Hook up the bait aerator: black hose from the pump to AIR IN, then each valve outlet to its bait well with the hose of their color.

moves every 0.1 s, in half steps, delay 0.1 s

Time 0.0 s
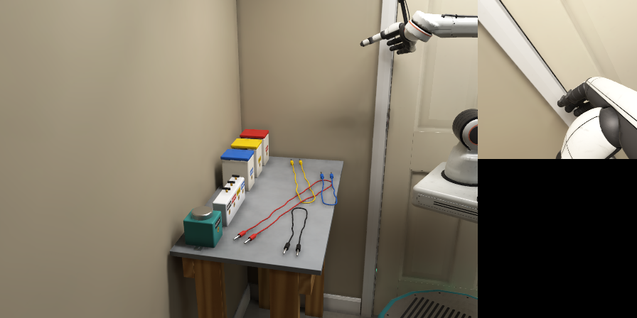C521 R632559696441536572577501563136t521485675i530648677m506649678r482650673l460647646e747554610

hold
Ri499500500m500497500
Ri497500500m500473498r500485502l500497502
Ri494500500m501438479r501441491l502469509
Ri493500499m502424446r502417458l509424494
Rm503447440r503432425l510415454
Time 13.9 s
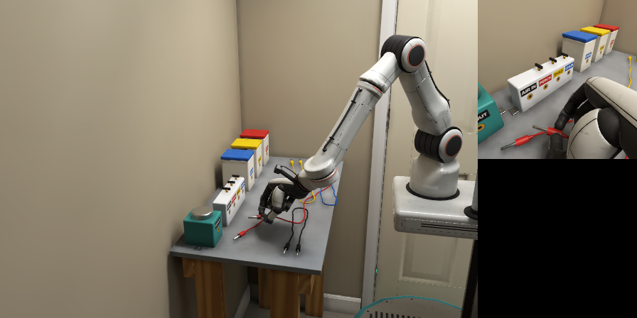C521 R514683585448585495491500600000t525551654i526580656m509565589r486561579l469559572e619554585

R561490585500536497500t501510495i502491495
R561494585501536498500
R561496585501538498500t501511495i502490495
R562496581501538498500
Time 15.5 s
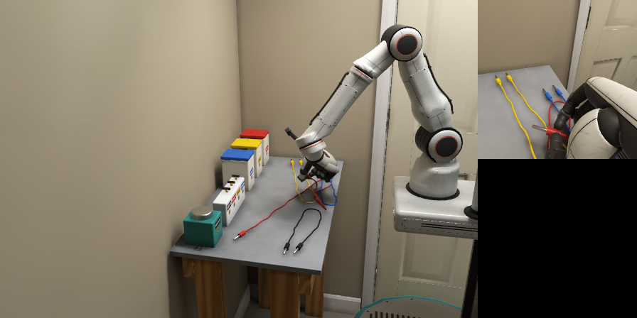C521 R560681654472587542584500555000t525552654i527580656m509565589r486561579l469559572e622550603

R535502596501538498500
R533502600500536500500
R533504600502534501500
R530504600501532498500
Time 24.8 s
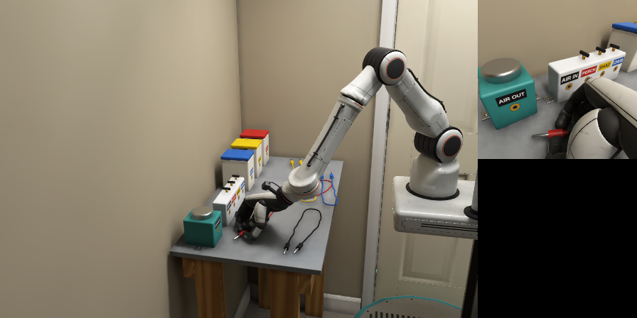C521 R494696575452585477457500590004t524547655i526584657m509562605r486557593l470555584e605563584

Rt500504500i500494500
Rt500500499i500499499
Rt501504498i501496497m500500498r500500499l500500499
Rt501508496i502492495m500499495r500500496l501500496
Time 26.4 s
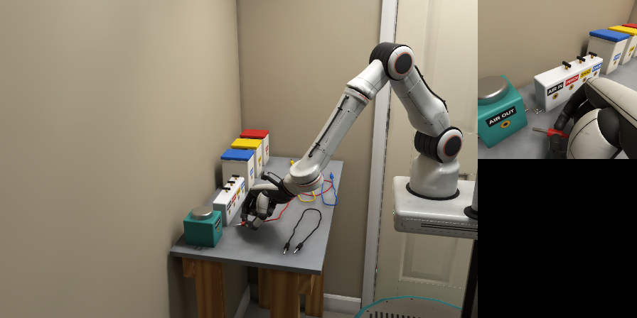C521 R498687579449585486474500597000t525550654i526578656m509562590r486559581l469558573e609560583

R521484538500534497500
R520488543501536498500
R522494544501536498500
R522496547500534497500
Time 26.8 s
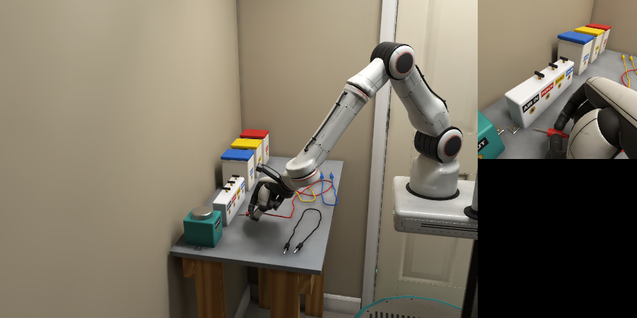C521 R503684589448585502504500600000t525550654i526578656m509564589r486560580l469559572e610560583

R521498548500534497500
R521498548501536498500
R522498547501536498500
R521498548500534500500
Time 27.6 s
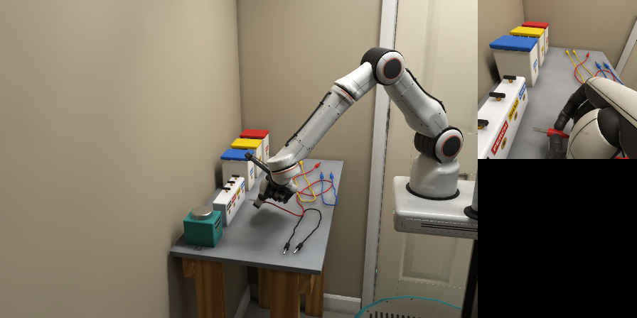C521 R512684610457587525551500586000t525550654i526578656m509564589r486560580l469559572e604564586

R522506551500534500500
R520512550500534500500
R518522549501534498500
R515532544500532500500
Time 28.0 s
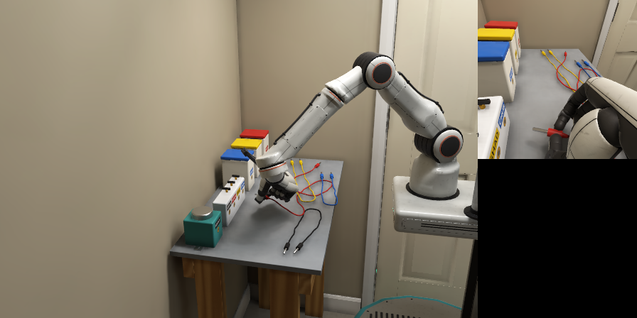C521 R517687622465587536572500570000t525550654i526578656m509564589r486560580l469559572e599567589

R509536532500526500500
R503536522500518500500
R502526511500510500500
R502510507
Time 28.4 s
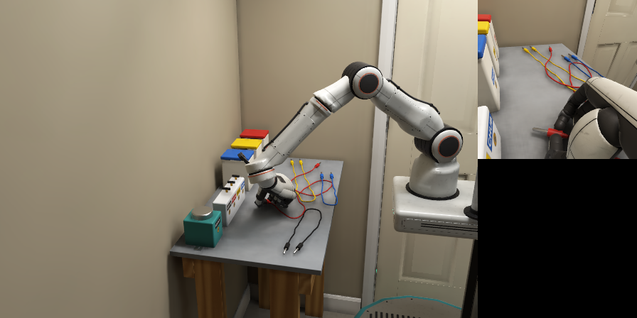C521 R518695629473587541583500556000t525550654i526578656m509564589r486560580l469559572e591575592

R503500502
R502498501500500500500
hold
hold
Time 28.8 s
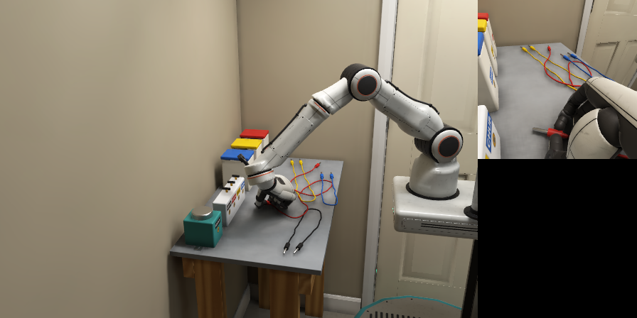C521 R518696629473587542584500555000t525550654i526578656m509564589r486560580l469559572e590576592

hold
Rt501508496i501494498
Rt500502499i500498499
Rt500499500i500501500
Rt500498500
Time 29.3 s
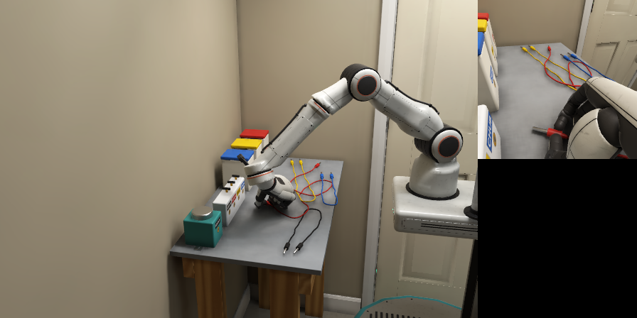C521 R518696629473587542584500555000t525550654i526578656m509564589r486560580l469559572e590577592

Rt500497500i500502499
Rt500497500i500503500
Rt500494500i499508500m500499503r500499502l500499502
Rt500496500i499509500m500499508r500499505l501498505
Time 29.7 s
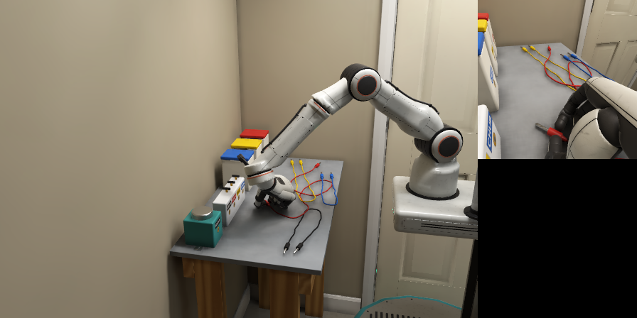C521 R518696629473587542584500555004t525547654i526581656m509564589r486560580l469559572e590576592

Rt500498500i499506500m500499508r500499505l500499504
Rm499500509r500498509l501498507
Ri500501501m499499508l500500505
Rm500498506r500499507
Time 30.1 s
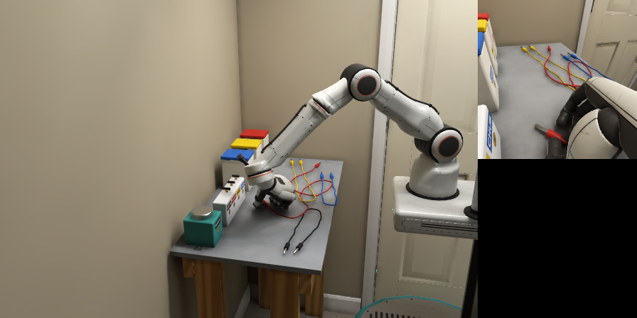C521 R518696629473587542584500555011t525543654i525589656m509563598r486558586l469557578e590576592

Rm500500503l500500502
Rm500501502
R503490500l501499502
R504468501m500500501
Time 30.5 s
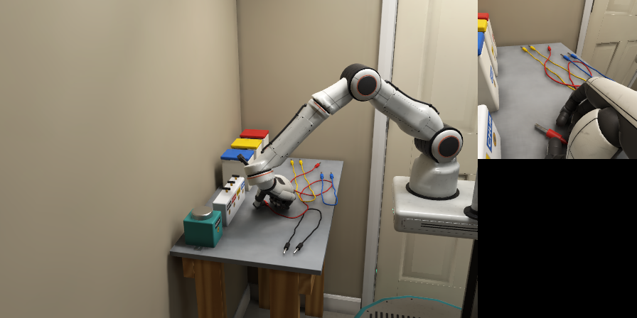C521 R518696629473587542584500555011t525543654i525590657m509562604r486557593l469557582e590576592

R503444502
R503420502l500499501
R504404501
R506398499
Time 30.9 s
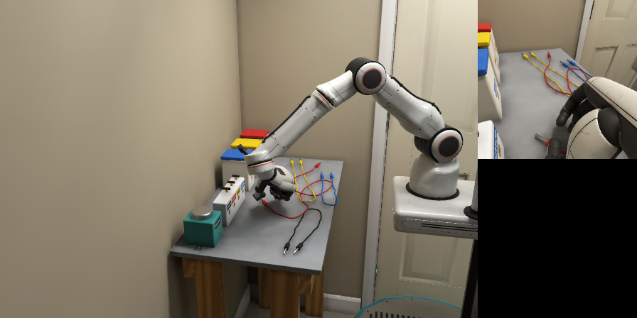C521 R519682629473587541583500555011t525543654i525590657m509562605r486557593l470555584e597568594

R506398499
R507398500
R507400500l501500500
R507398500
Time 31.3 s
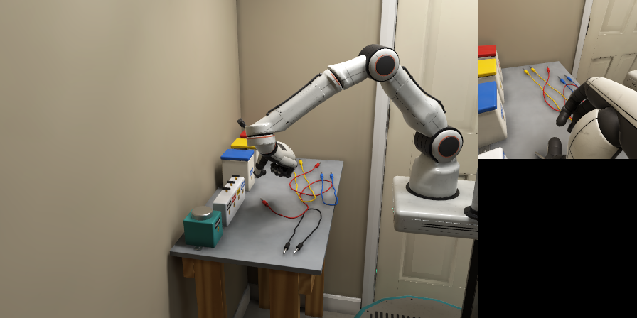C521 R520662629473587541583500555011t525543654i525590657m509562605r486557593l469555584e604562595

R507396500
R507398500
R508400499
R506402499
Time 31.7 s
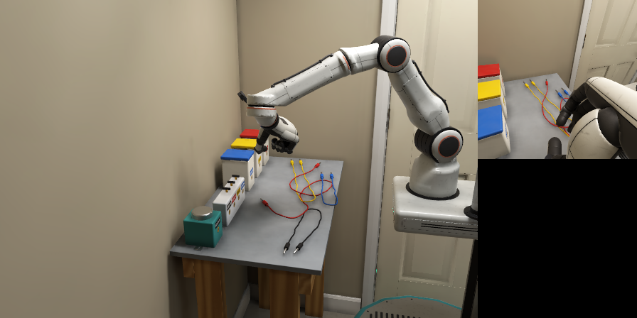C521 R521639628473587541583500555011t525543654i525590657m509562605r486557593l470555584e612556596

R506412499
R506432502
R504454501
R503476502
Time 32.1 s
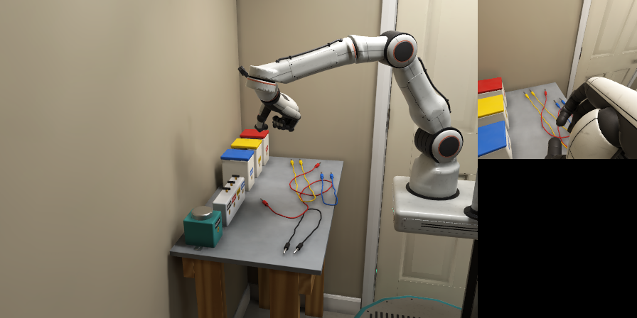C521 R522621628473587541583500555011t525543654i525590657m509562605r486557593l470555584e616553596

R502492501
hold
hold
hold
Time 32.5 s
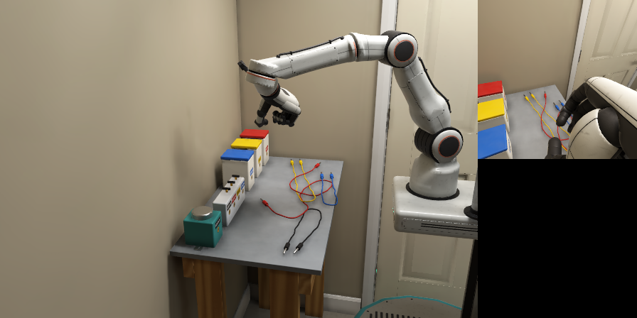C521 R522618628473587542584500555011t525543654i525590657m509562605r486557593l470555584e616553596

R503504502
R503514502e502514501
R503524502e502526501
R503530502e503534500
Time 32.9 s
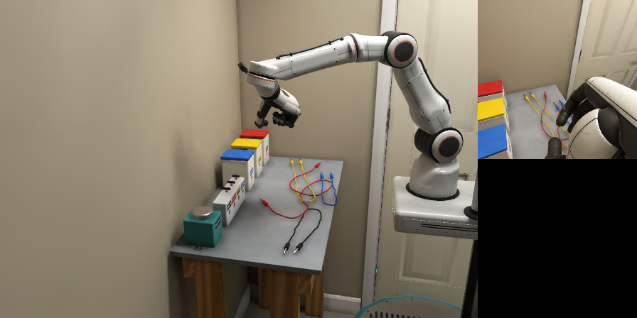C521 R522620628473587542584500555011t525543654i525590657m509562605r486557593l470555584e616556596

R502538501499500502500e502538501
R503548500e500542500
R504548501e500542500
R503540502e500540500
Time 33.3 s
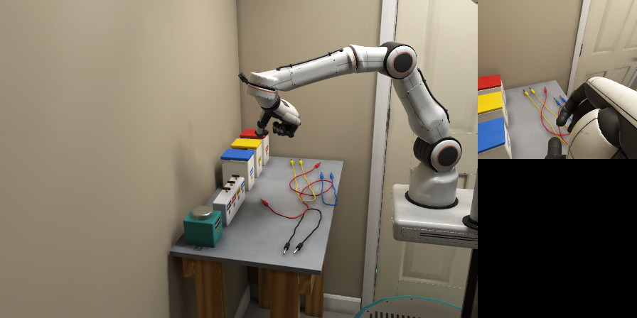C521 R522630628473587541584500555011t525543654i525590657m509562605r486557593l470555584e616565596

R503536502e500540500
R503536502e500542500
R502538501e500542500
R502540501e500540500
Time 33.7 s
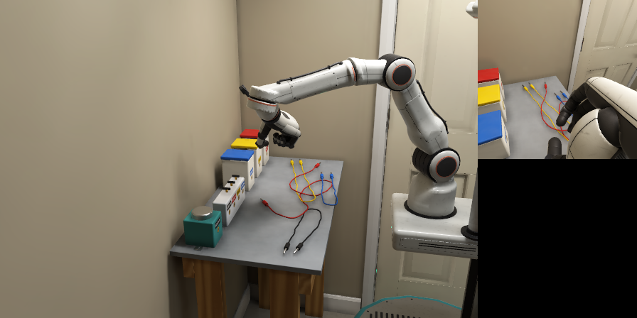C521 R522638628473587541584500555011t525543654i525590657m509562605r486557593l470555584e616572596

R504540501e500540500
R504538501e500540500
R502536501e500540500
R502536501e500540500
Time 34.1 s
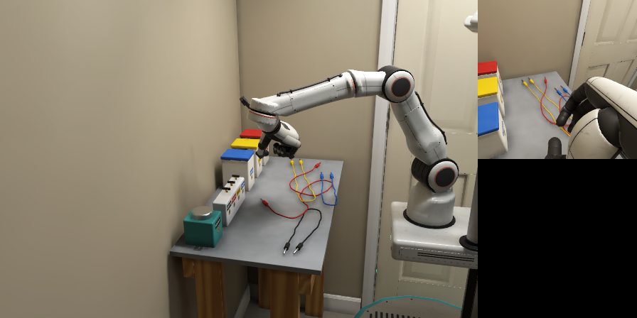C521 R522647628473587541584500555011t525543654i525590657m509562605r486557593l470555584e616581596

R503538502e500540500
R503540502e500540500
R503536502e500540500
R502536501e500540500
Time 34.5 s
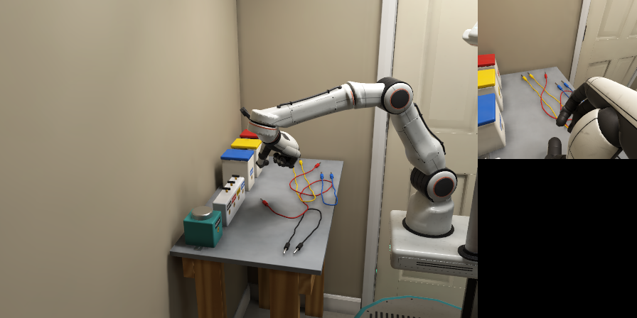C521 R522656628473587541584500555011t525543654i525590657m509562605r486557593l470555584e616590596

R503536500e500540500
R503540500e500540500
R503540502e500540500
R503538502e500540500
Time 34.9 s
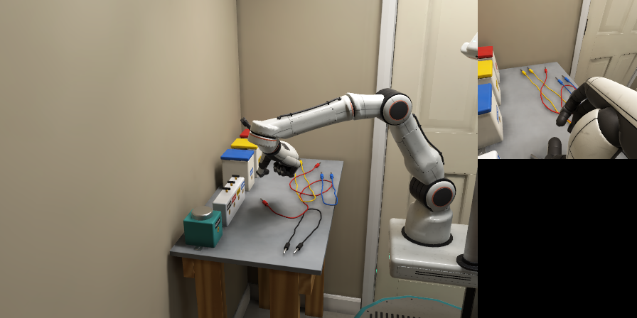C521 R522665628473587541584500555011t525543654i525590657m509562605r486557593l470555584e616599596

R503536502e500540500
R502536501e500540500
R502534501e500540500
R502526501e500540500
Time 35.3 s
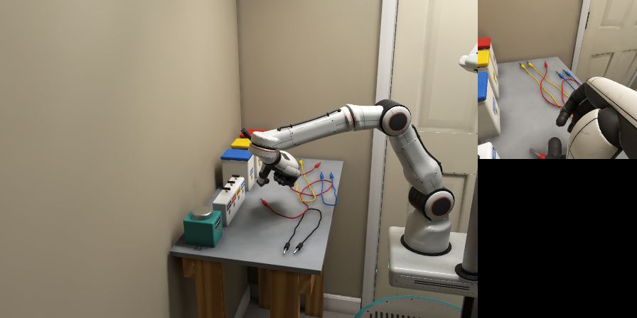C521 R522674628473587541584500555011t525543654i525590657m509562605r486557593l470555584e616608596

R504516501e500530500
R504506501
hold
R502502501
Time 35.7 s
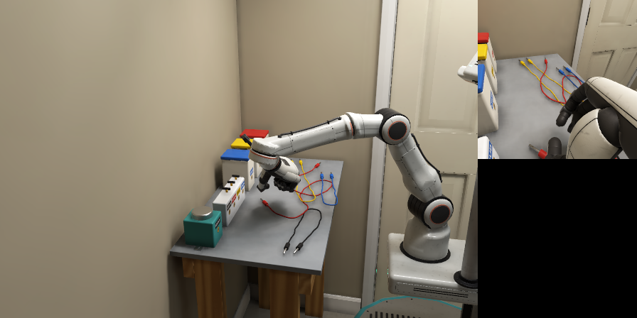C521 R522678628473587541584500555011t525543654i525590657m509562605r486557593l470555584e616614596

hold
hold
R504500491500490500500
R507500480500480500500
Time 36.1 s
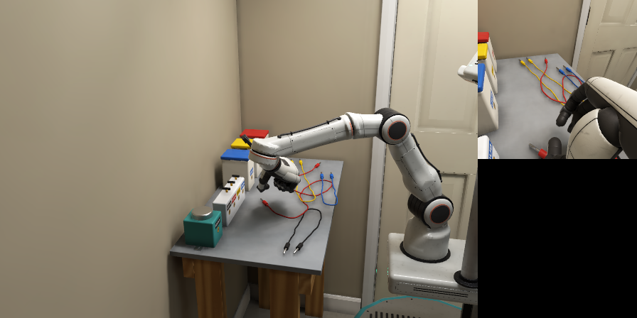C521 R522678628473587541584500555011t525543654i525590657m509562605r486557593l470555584e616614596

R510498470500472500500
R511502466500466500500
R510502463500464500500
R510502463499466502500
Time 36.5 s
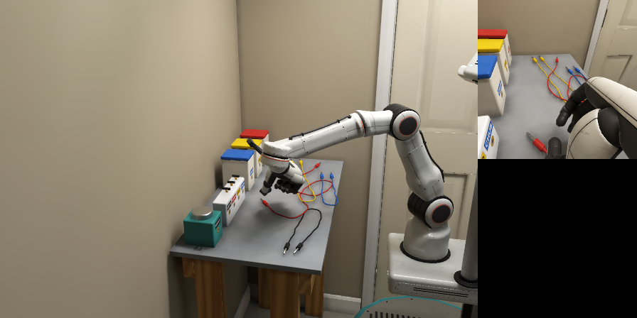C521 R523679621465587535571500571011t525543654i525590657m509562605r486557593l470555584e625609595

R510502463499466502500
R510500463500464500500
R510500463500464500500
R510500463497464500500
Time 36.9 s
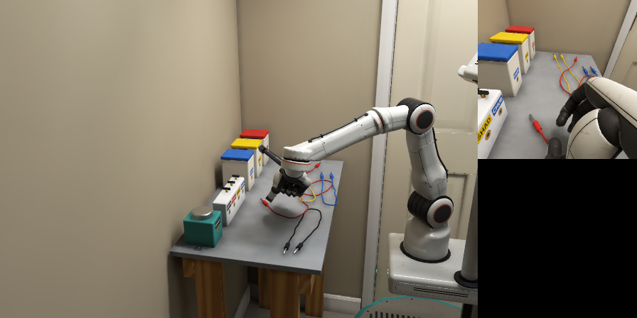C521 R524679611456587524546499589011t525543654i525590657m509562605r486557593l470555584e639605597

R509502464497464500500
R509502464500466500500
R509502464500466500500
R506500465497464500500
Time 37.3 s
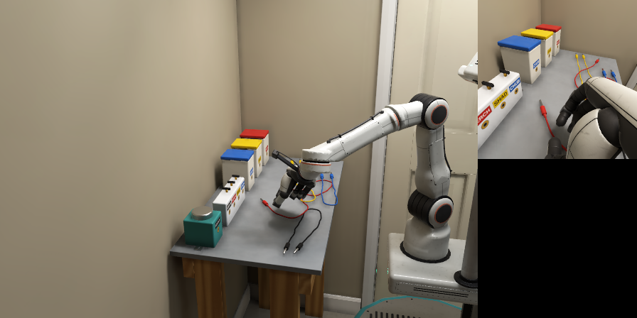C521 R525680603452587513524499597011t525543654i525590657m509562605r486557593l470555584e647603599

R508500466497464500500
R509502464499464502500
R508502463499464502500
R506500465500466500500
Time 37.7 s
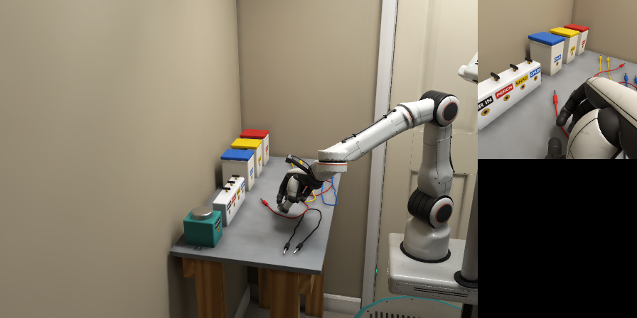C521 R526681593450587499496500600011t525543654i525590657m509562605r486557593l470555584e656602602

R506500465500466500500
R506500465497464500500
R506502465497464500500
R505502466499464502500
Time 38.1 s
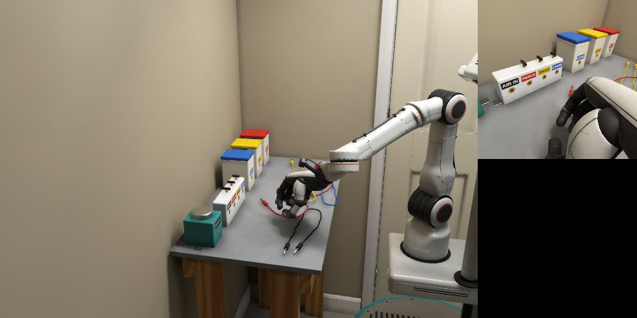C521 R528681584452587485470500595011t525543654i525590657m509562605r486557593l470555584e664602606

R506502465499464502500
R506500465498464499500
R505502466498466499500
R502504467499466502500
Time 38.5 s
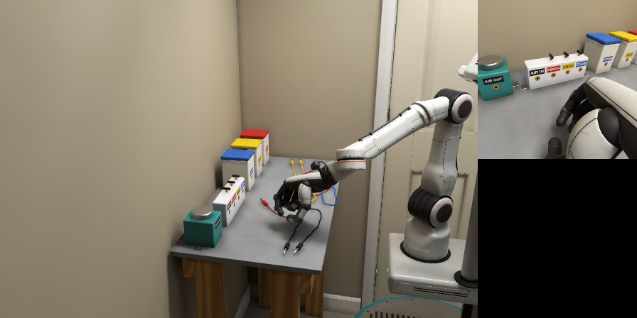C521 R529682575458587473445500583011t525543654i525590657m509562605r486557593l470555584e670603608

R504506465497464500500
R505506466497464500500
R503510470499464502500
R502514471500464500500
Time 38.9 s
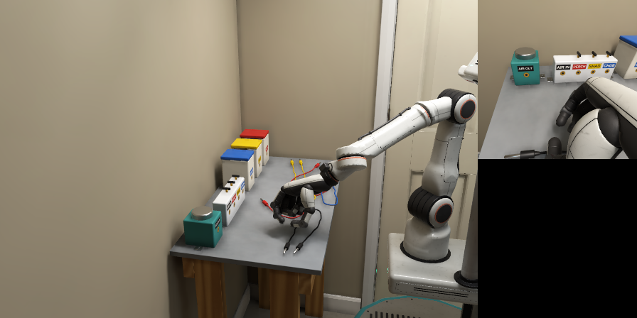C521 R530684566467587462425500566011t525543654i525590657m509562605r486557593l470555584e673603609

R500518473498466499500
R500520480497470500500
R500520487497476500500
R498518493497484500500
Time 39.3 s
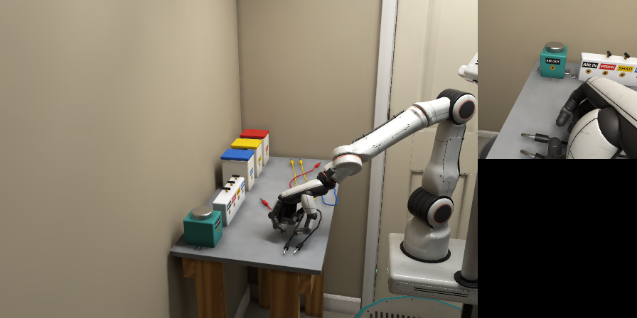C521 R531688559479587455409500542011t525543654i525590657m509562605r486557593l470555584e671603607

R498512499499492502500
hold
hold
hold
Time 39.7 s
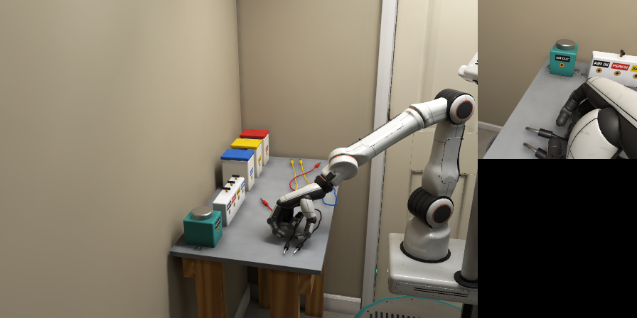C521 R531691558481586453407500537011t525543654i525590657m509562605r486557593l470555584e670603607

R491502496498498499500
R481508488498496499500
R476514485
R480516487500502500500
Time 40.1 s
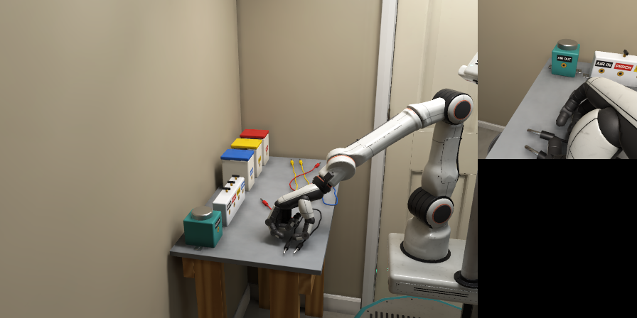C521 R528692557483586452406501535011t525543654i525590657m509562605r486557593l470555584e665602605

R478510499500512500500
R476504509499520502500
R479504512499520502500
R484506511500516500500
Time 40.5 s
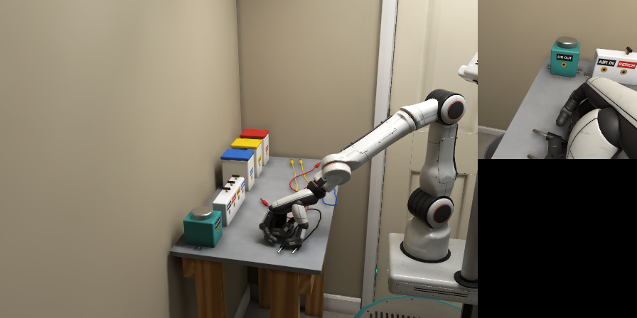C521 R523694556479586454409501543011t525543654i525590657m509562605r486557593l470555584e661602604

R492506507t499500501
hold
hold
Rt498501500
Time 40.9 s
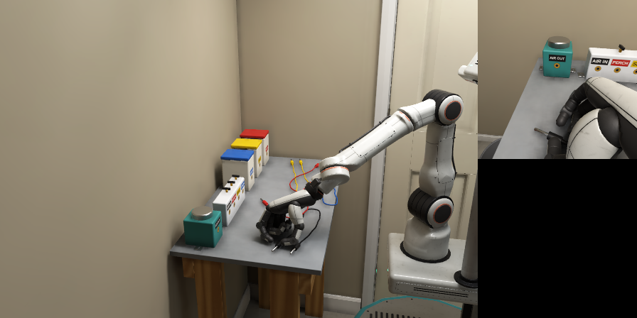C521 R521694557476586455413502549011t525543655i525590657m509562605r486557593l470555584e659602604

hold
hold
Rt498500500
hold
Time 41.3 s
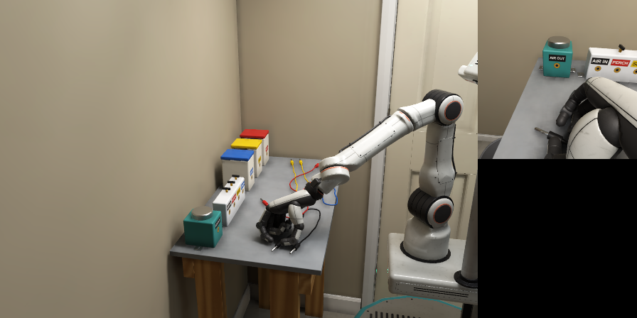C521 R521694557476586455413502549010t525545655i525590657m509562605r486557593l470555584e659602604

hold
Rt498499500
R503506502500504503500t499503500i500496500
R504510505502516501500t499504500i500495500
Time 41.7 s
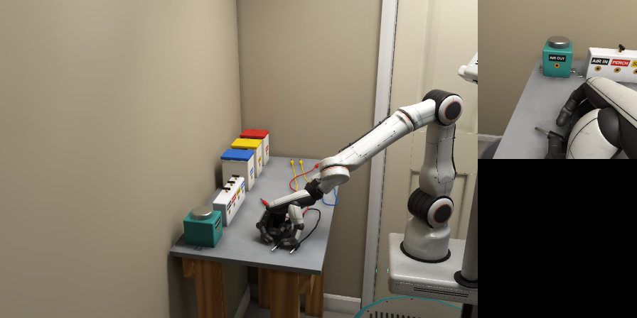C521 R521694557476586455413502549010t525545655i525590657m509562605r486557593l470555584e659602604

R502512507502524501500t499504500i500495500
R502510504502518504500t499502501i500495500
R502504504500508503500t500502500i500495500
Rt500502500i501495500
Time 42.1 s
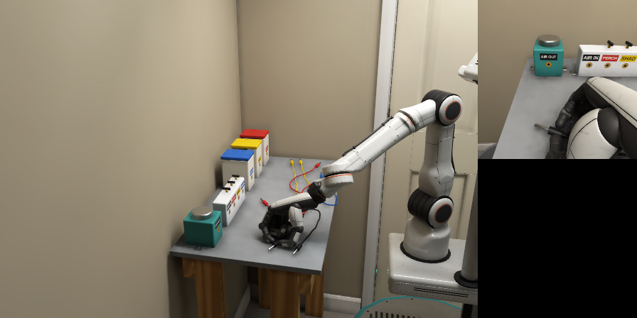C521 R521696558470586458420501560002t524549655i525583657m509562605r486557593l470555584e658602603

R503504502t500499500i500498500
Rt500502499i500497499m500500499
Rt500506497i501494496m500500496r499500496l500501497
Rt501511495i502490494m500500495l501500496
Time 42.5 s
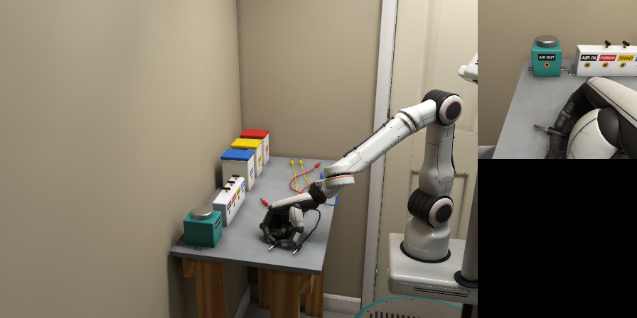C521 R521696558469586458420501560000t525550654i526581657m509562604r486557593l470555584e658602603

Ri502491495m500500495r500500496l501501496
Rt501510496i502491496m500500495r500500496l501501496
Rm500500496r500501496
Rm500500496r500501496l500501497
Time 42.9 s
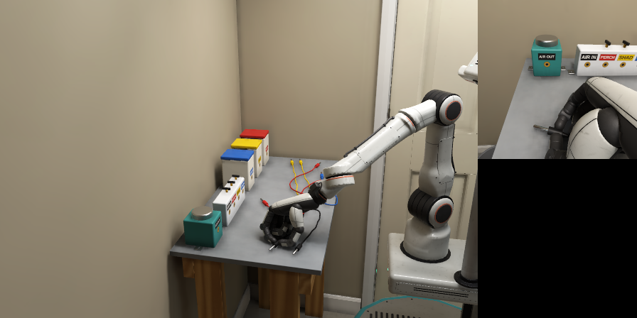C521 R521696558469586458420501560000t525551653i526580655m509562598r486557588l470556579e658602603

Rm500500496r500501496l500501497
R500492503501504498500m500500496r500501496l500501497
R501470506501512498500m500500496r500501496l500501497
R500450510498520499500t501508497i501492496m500501497l500501497
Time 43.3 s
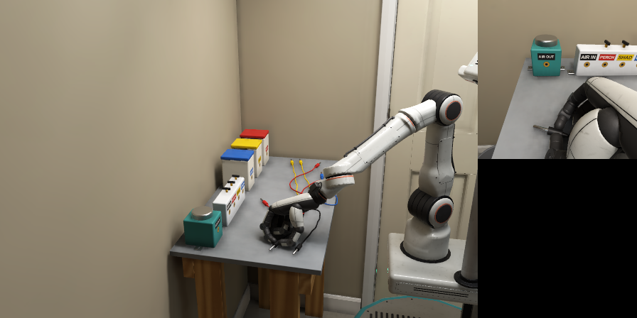C521 R521695559469586460422501562000t525552654i527580656m509562592r486558582l470558575e659602603

R497448518497528498500t501509496i501491495r499502498l500501498
R495460524498532496500m500502498
R493472530498536496500t501510496i501490496r499502499
R492482531496536495500
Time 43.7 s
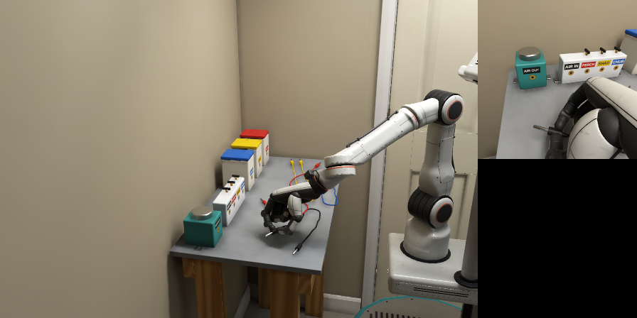C521 R520685562463586465435503576000t525551654i526580656m509563590r486560580l469559572e659602604

R492488531496536495500
R490492533498538496500
R490494533497538498500
R490496533497536498500
